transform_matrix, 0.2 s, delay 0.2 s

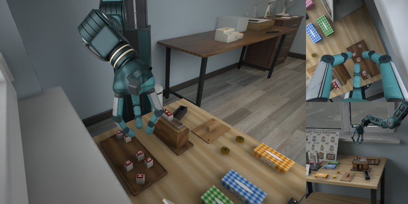R 621 160 194, 24 10 -97, -26 -95 -17, 31, tips 0 -24 153, 21 12 153, -21 12 152. Base. Camera 943 224 470, -85 -8 -53, -8 100 -2
matrix: 0.936 -0.261 0.238 0.621 -0.291 -0.951 0.104 0.160 0.200 -0.167 -0.966 0.194; gripper: 0.031; thumb: 0.000 -0.024 0.153; index: 0.021 0.012 0.153; middle: -0.021 0.012 0.152
base: 0.000 0.000 0.000

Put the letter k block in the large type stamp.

matrix: 0.862 -0.507 0.002 0.631 -0.507 -0.862 0.003 0.156 0.001 -0.004 -1.000 0.197; thumb: 0.000 -0.023 0.153; middle: -0.020 0.012 0.152
